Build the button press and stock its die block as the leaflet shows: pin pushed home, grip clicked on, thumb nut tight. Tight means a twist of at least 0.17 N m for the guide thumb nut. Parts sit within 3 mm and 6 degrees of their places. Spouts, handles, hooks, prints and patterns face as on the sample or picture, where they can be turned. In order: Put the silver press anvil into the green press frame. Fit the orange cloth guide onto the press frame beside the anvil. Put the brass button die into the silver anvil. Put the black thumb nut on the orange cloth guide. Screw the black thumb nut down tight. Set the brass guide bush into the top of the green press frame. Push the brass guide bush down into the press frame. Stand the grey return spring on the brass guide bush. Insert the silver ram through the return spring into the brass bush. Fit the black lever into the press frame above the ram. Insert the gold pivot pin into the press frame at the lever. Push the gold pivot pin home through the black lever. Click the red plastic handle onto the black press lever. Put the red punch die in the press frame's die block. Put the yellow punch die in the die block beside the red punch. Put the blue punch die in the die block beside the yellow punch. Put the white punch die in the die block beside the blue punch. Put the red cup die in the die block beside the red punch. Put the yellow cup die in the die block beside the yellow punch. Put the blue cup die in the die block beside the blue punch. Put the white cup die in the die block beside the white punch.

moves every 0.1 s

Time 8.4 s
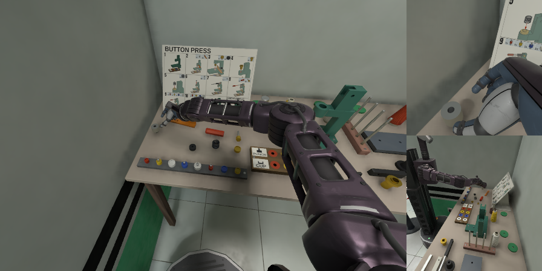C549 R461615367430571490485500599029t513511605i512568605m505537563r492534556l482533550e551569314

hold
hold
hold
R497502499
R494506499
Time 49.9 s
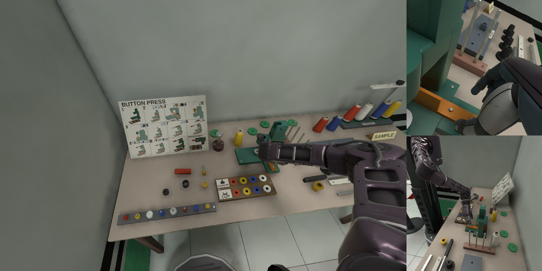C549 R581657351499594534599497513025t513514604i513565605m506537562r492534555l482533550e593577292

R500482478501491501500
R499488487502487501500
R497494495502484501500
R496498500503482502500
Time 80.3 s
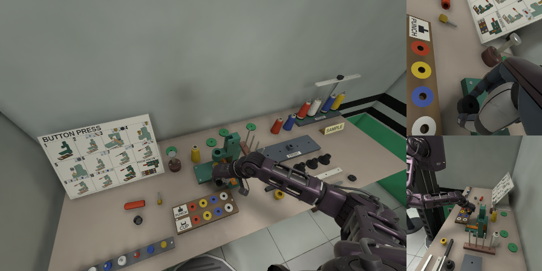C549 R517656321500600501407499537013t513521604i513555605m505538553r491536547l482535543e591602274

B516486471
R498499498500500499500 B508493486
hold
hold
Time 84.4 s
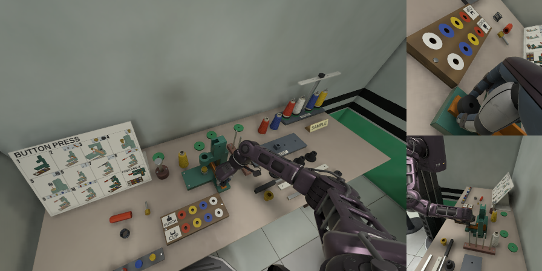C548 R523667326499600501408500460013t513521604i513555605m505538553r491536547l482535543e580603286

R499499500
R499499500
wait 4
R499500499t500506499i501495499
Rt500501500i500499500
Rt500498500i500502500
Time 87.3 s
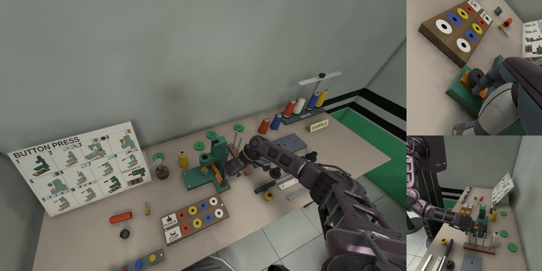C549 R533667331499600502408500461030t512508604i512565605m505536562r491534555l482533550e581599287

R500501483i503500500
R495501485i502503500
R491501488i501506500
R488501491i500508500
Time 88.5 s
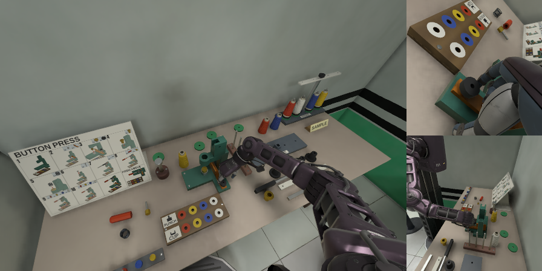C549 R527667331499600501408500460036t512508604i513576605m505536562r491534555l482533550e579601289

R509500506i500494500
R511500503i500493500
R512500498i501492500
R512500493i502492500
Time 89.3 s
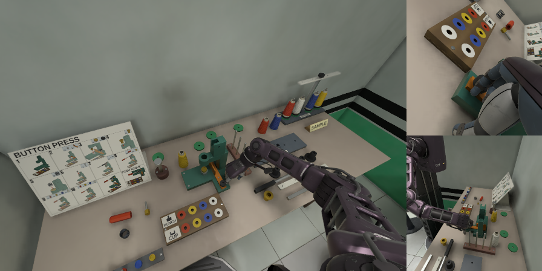C549 R533667328499600502408500461029t512508604i513562605m505536562r491534555l482533550e583600286

R491501488i501507501
R488501491i501509501
R486500496i499511500
R486500500i499510500
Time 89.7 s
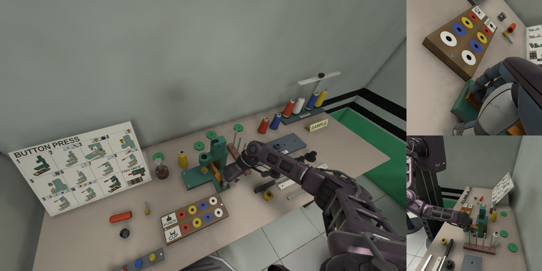C548 R530667326499600501408500460031t512509604i516567606m505536562r491534555l482533550e583601285

R487500505i499510499
R489500509
R493500511i498502499
R498499510i497499500
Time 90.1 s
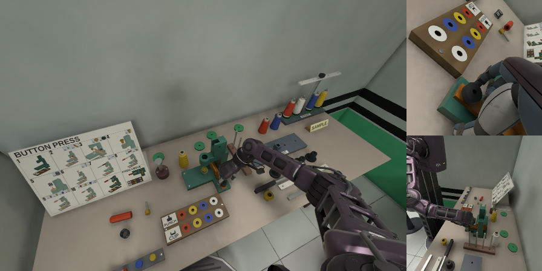C549 R526668329499600501408500460035t512508604i514576605m505536562r491534555l482533550e580601287

R503499509i498496500
R506499508i500495501
R509500506i500494501
R511500503i501493501
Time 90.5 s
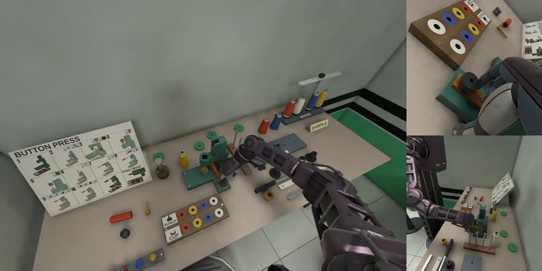C549 R529667332499600501408500460036t512508604i511577605m505536562r491534555l482533550e579601289

R512500498i501491500
R511500494i503490500
R508501493i503491500
R504501493500499499500i503496500
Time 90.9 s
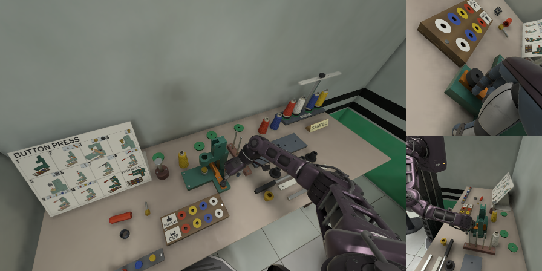C549 R533667332499600501408500461030t512508604i512565605m505536562r491534555l482533550e580600288

hold
Ri502503501
Ri502505501
Ri501506501
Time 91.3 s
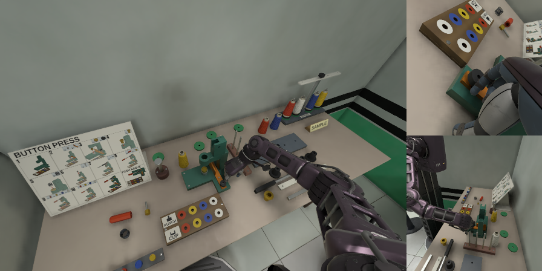C549 R533667332499600502408500461029t512509604i514564605m505536562r491534555l482533550e581600288

R499501494i501507500
R501501490i501508500
R500501486i500509500e510497494
R497501485i500511500
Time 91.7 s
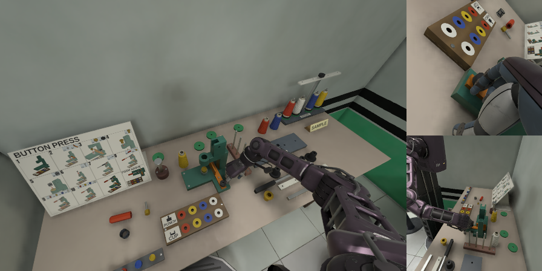C549 R534667329500600502408500461030t512509604i514565605m505536562r491534555l482533550e582600286

R492500486i500512500
R488500489i499513500
R486500494i499512499
R485500499i498509499
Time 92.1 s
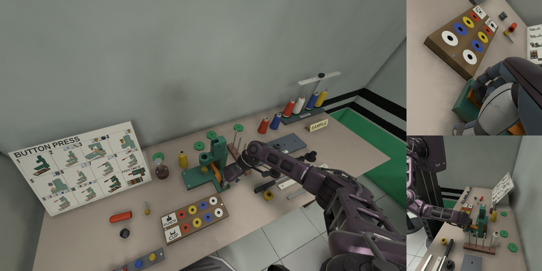C548 R530667326500600502408500460035t512509604i514575606m505536562r491534555l482533550e584600285

R486499503
R489500506i498500500
R493500508i499494500
R497500510i500493500
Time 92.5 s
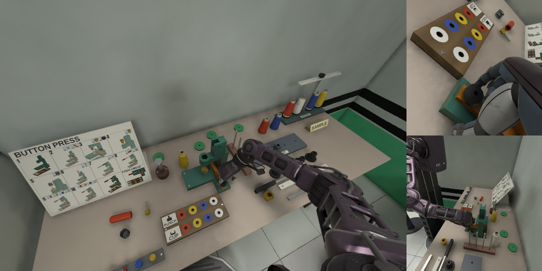C549 R527668328500600501408500460035t512508604i512575605m505536562r491534555l482533550e581601287

R500499510i500494500
R504499510i500495500
R508500507i500495500
R511500505i501494500
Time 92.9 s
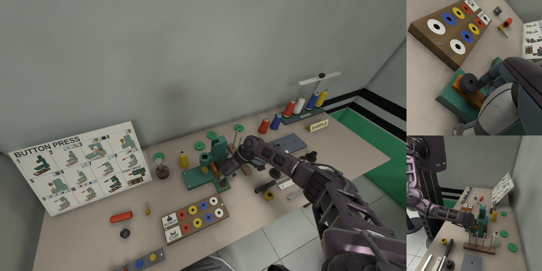C549 R529667332499600502408500460035t512508604i511575605m505536562r491534555l482533550e579601289

R512499500i501493501
R513499496i502492501
R510500490
R508501486i503496500
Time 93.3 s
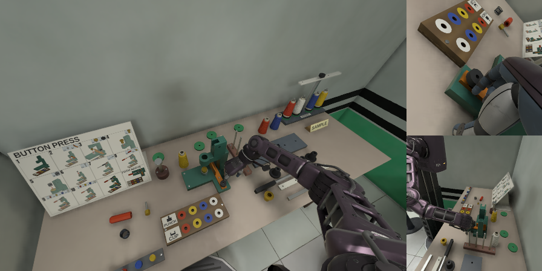C549 R533667331499600502408500461030t512509604i512565605m505536562r491534555l482533550e581600288

R506501485i503500500
R507500486i502504500
R503500486i501505500
R498500485i499504500
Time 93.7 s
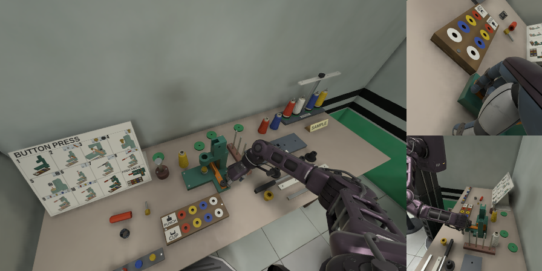C549 R535667326500600502408500460031t512509604i514568605m505536562r491534555l482533550e585599285

R487500486i499503500
R478500489i499502500
R472499499
R471500508
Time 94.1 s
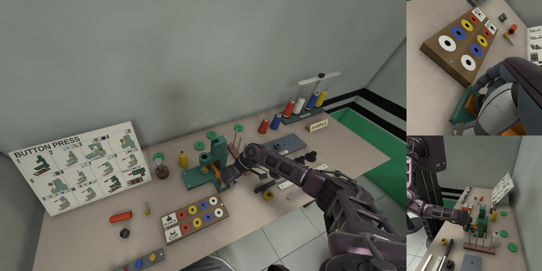C549 R526667324500600502408500460032t512509604i513570605m505536562r491534555l482533550e584601284

R478500510
R489500505
hold
R500499499
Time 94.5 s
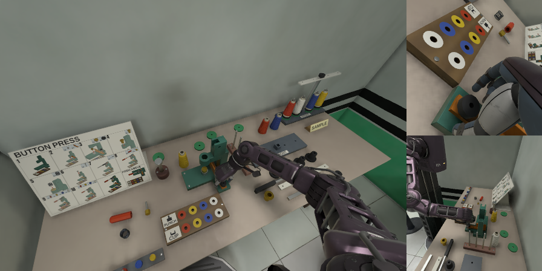C549 R523668326500600502408500460032t512509604i513570605m505536562r491534555l482533550e580602287

hold
Rt501505500i500495500
hold
Rt500505500
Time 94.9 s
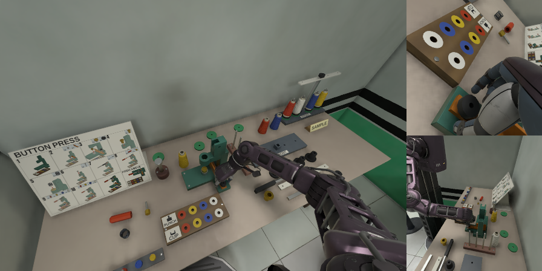C549 R523667326500600502408500460027t513512604i513566605m505536562r491534555l482533550e580602287

Rt500504500i500495500
Rt500504500i500495500
Rt500504500i500495500
Rt500504500i500495500
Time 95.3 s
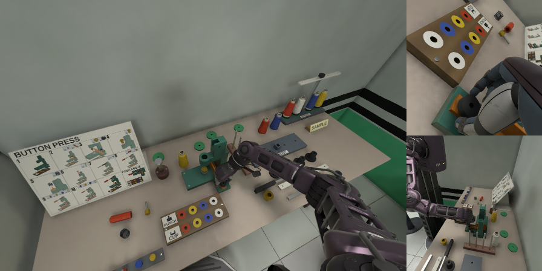C549 R523667326500600502408500460020t513517605i513561605m505536562r491534555l482533550e580602287

Rt500504500i500495500
Rt500504500i500495500
Rt500504500i500495500
Rt500505500i500495500
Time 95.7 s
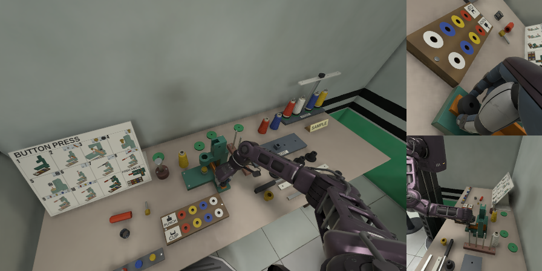C549 R523667326500600502408500460014t513520605i513556606m505536562r491534555l482533550e580602287

Rt500503499i500497499
Rt502520494i503481493m500500498r500500499l501500499
Rt504535484i506467482m500500497r500500498l501500498
R499500499500502500500t506542477i508461475
R499499499500509500500i507462476m500500497r500500498l501500498
R499499499500515500500i508462475m500500497r500500498l501500498e511497493
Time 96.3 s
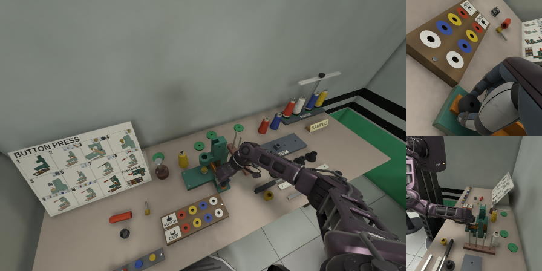C549 R523668326500600501405500468010t513523604i513554605m505536559r491534553l483533547e581602286

R499499499500518500500r500500498
R499499499500519500500m500500497r500500498l500500498
R498499499500519500500
R498499499501519500500m500500498r500500498l500500498
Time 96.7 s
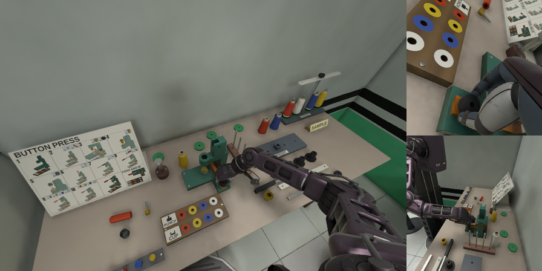C549 R523668326500600501400500493010t513523604i513554605m505537555r492534551l482533545e585602283

R498499499501519500500m500500498r500500498
R498499499500519500500
R499499500500519500500
R499499500500519500500m500501499r500501498l500501499
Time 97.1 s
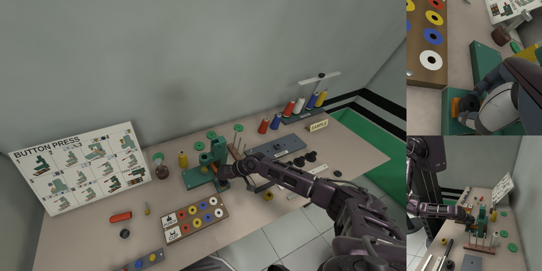C549 R523668326501600501402500520010t513523604i513554605m505537554r492534549l482533544e588602279

R499499499501519500500
R498499499501519500500
R498499500500519500500
R498499500500519500500
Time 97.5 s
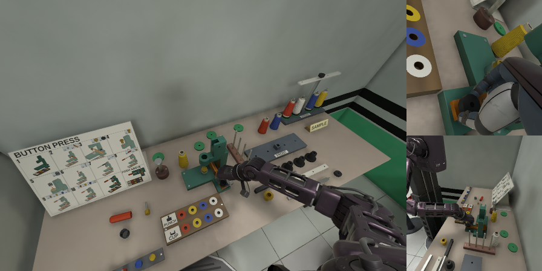C549 R523668326501600502411500545010t513523604i513555605m505538553r492535547l482534543e590603275

R498499500500519500500
R498499499500519500500
R498499499500518500500
R498499500500519500500
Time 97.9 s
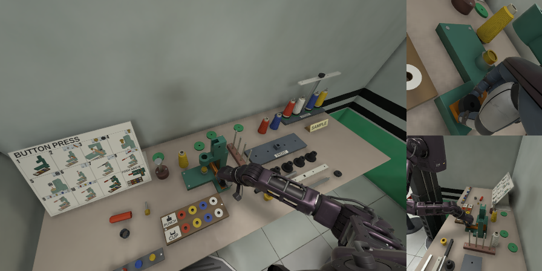C549 R523668326501600501425500566010t512523604i513555605m505538553r492535547l482534543e590607270

R498499500500519500500
R499499500500517500500
R499499500501510499500
hold
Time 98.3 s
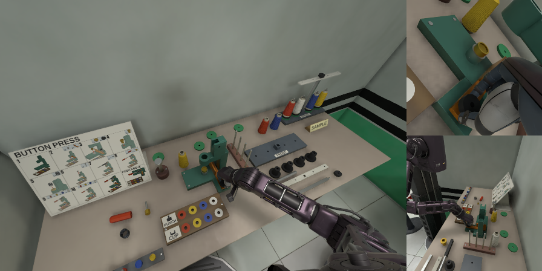C549 R523668326502600502439500579010t512523604i513555605m505538553r492535547l482534543e587612265

hold
Rt505538481i508463479r500501500l500501500
Rt502518494i503481493
Rt500499500i500501500r500499500l500499500
Rt500498500i500503500r500499500l500499500
Rt500496500i500505500
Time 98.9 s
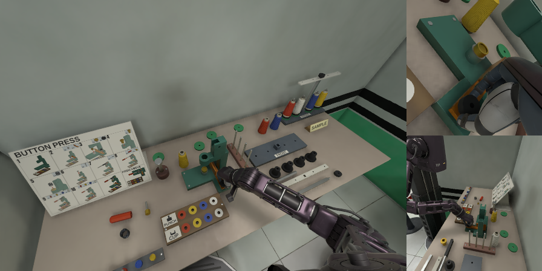C549 R523667326502600502439500579015t512520604i513557605m505538553r492534548l482534543e587612265

Rt500492500i500509500m500499503r500500502l500500501
Rt500492500i500507500m500500505r500499505l501499504
Rt500496500i500503500m500500505
Rm500500505
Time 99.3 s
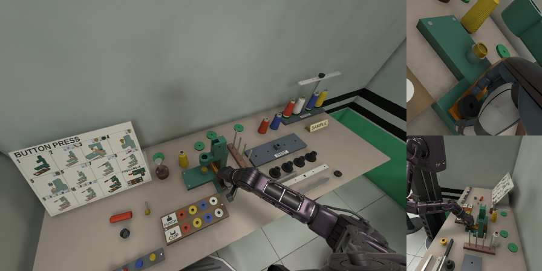C549 R523667326502600502439500579025t512513604i512564605m505537558r492533552l482533547e587612265

R499500499499488500500t500502500m500500504r500500502
R498501499499470500500m500500504r500500502l500500501
R500500500499459500500m500500502l500500501
R501499501499456499500r500500502l500500501
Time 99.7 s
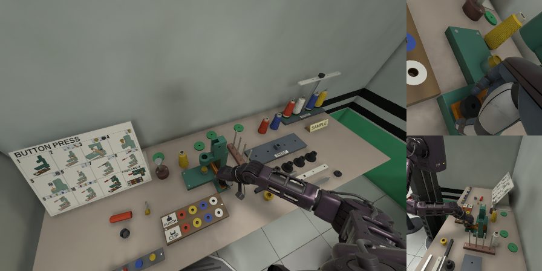C549 R523668326502600501412501548023t512515604i513563605m505537562r492533554l482533548e590605273

R500499501499455499500l500500501
R499499500499455500500l500500501
R498499500499455500500l500500502
R498499500499455500500
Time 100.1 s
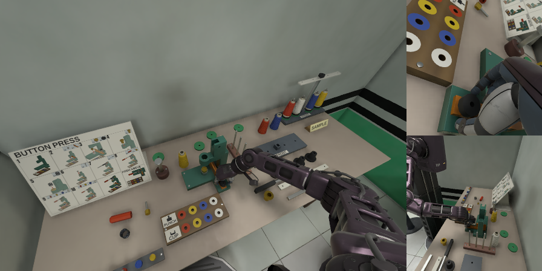C549 R523668326502600501401502488023t512515604i513563605m505537562r492533555l482533549e586600284

R499499500499455500500
R499499499499455500500
R499499499500467500500e479496519
hold
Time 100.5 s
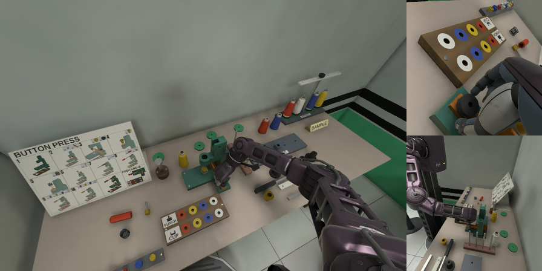C549 R523667326501600501420502440023t512515604i513563605m505537562r492533555l482533550e576599292

hold
hold
R499500499500500500500
hold
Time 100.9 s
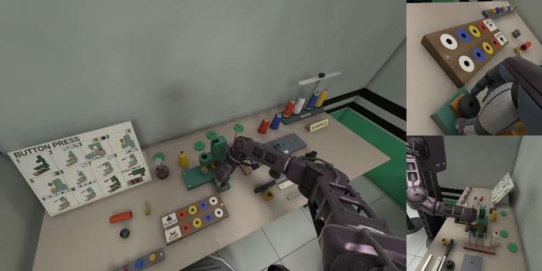C549 R523667326501600501420502439023t512515604i513563605m505537562r492533555l482533550e575599293

hold
Rt500505500i500495500
hold
hold
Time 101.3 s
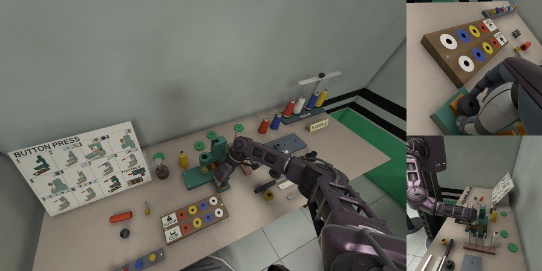C549 R523667326501600501420501439017t512519604i513559605m506537562r492533555l482533550e575599293

Rt500504500i500496500
Rt500504500i500496500
Rt500504500i500496500
Rt500499500
Rt501512497i502488497l500500499
Rt504529489i505473489m500500498r500500498l500500498
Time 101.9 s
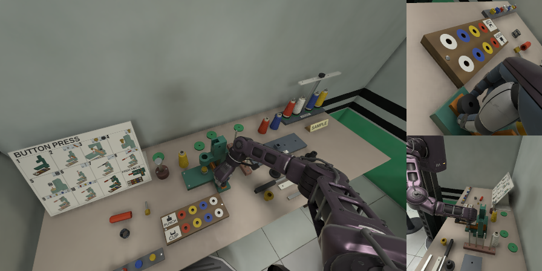C549 R523667326501600501420502440012t512522604i513555605m506537562r492533555l482533550e575599293

Rt506541478i508462477m500500497l501500498
R499499499500502500500t506541477i508462476r500500497l501501498
R499499499500509500500t506542476i509461475m500500497l501501498
R499499498500515499500t506541477r500500498
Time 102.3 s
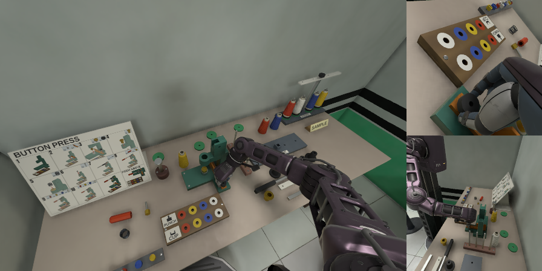C549 R523667326501600501416501446010t512523604i513555605m506537558r492533552l483534547e576599292

R499499498500519499500m500500497r500500498l500500498
R499499498501520500500r500500498l500500498
R499499499501520500500
R499499499500519500500t508541476m500500498r500500498l500500498
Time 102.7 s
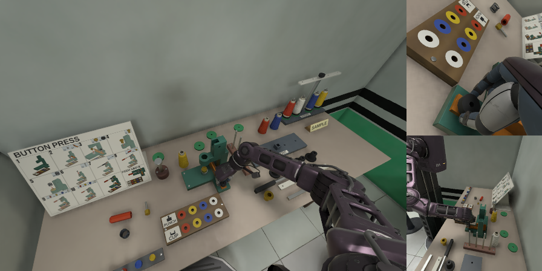C549 R523667326502600501404502471010t511523604i513555605m506537556r492533550l482534545e581599288

R498499499500519500500
R498499499500519500500
R498499499501519500500m500501498r500501499l500501499
R498499499501520500500
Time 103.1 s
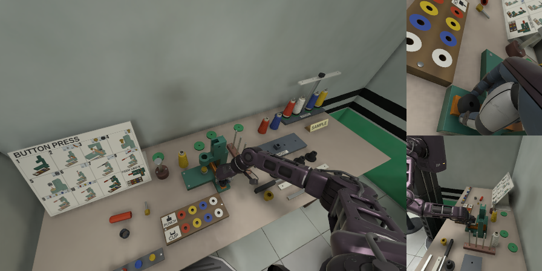C549 R522667326502600501400502497010t511523604i513555605m506538554r492534548l482534543e585599284

R498499499500520500500
R498499499500520500500e509496493
R499499499500519500500r499501499
R498499499500519500500
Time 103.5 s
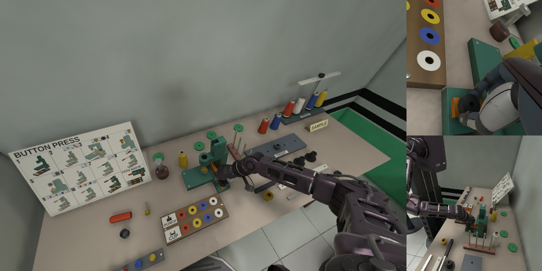C549 R523668326502600500403502525011t511524604i513555605m506538553r492535548l482535543e589599281

R498499499500519500500
R498499499501519500500
R498499499501519500500
R498499499500519500500
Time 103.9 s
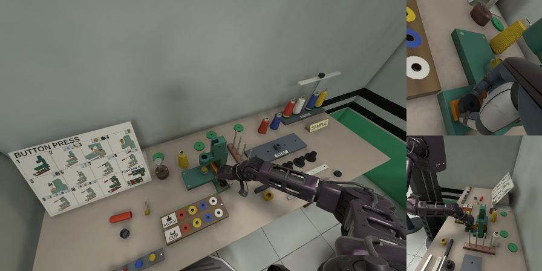C549 R523668326502600499413502549010t511524604i513555605m506538553r491535547l482535543e591600277

R498499499500520500500
R498499499500520499500
R498499499501520499500
R498499500501517500500
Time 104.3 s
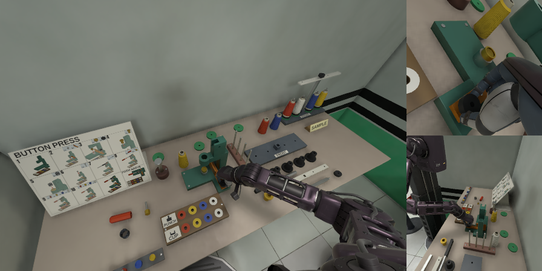C549 R523668326502600499430502571010t510524604i513555605m506538553r491535547l482535543e590605272

R498499500500510500500
Rt510541477r500501499
hold
hold
